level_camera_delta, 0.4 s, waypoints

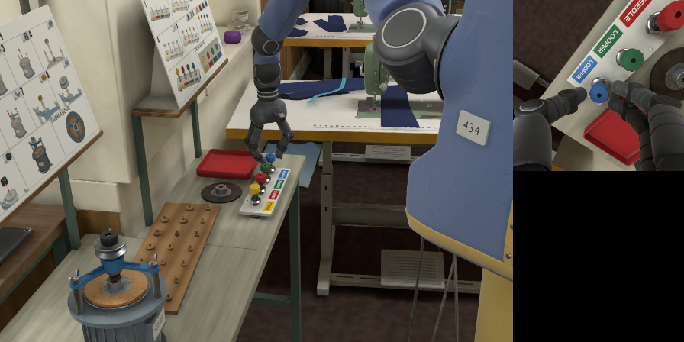R 6 857 1859, 0 100 1, -91 1 -41, 34, tips 0 -29 176, 15 29 178, -15 27 178. Base. Camera 936, -2 44 90, 100 4 0

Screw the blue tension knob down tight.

R498499501500405500499t500500500i500499500m500500500 B500500500
